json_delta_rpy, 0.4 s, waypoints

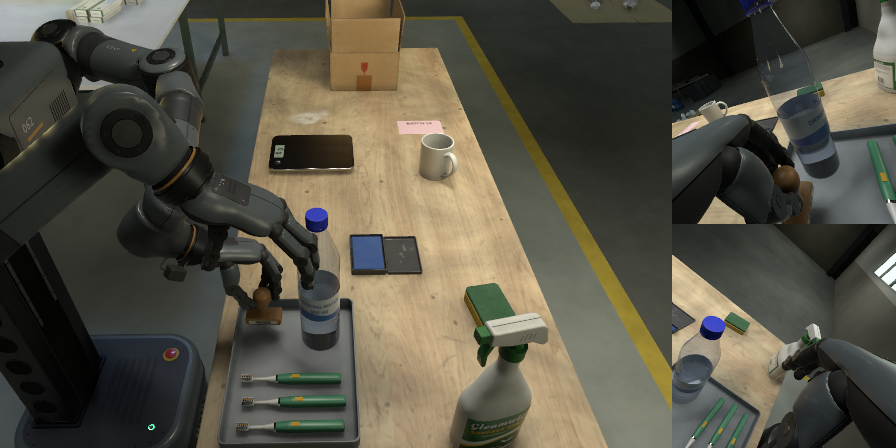R 550 -404 1143, 0 0 -100, 100 0 0, 96, tips 17 -13 122, 29 106 123, 6 107 125, -18 107 121. L 519 -257 920, 28 -15 -95, -85 -49 -18, 23, tips 16 -26 124, 25 -66 125, 6 -64 125, -14 -59 121. Camera 637 -859 1581, 1 77 -64, 100 -2 0

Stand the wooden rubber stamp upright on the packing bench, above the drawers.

{"right": {"position": {"x": 0.7, "y": 0.6, "z": 0.3}}, "left": {"position": {"x": 39.6, "y": 156.1, "z": -5.6}, "rotation": {"roll": 0.1, "pitch": 0.2, "yaw": 0.1}, "grip": 0.08, "thumb": {"thumb_x": 0.8, "thumb_y": -5.2, "thumb_z": -1.1}, "index": {"index_x": 0.1, "index_y": 3.5, "index_z": -1.0}, "middle": {"middle_x": 0.0, "middle_y": 0.6, "middle_z": -0.5}, "ring": {"ring_x": -0.5, "ring_y": -0.7, "ring_z": 0.0}}}
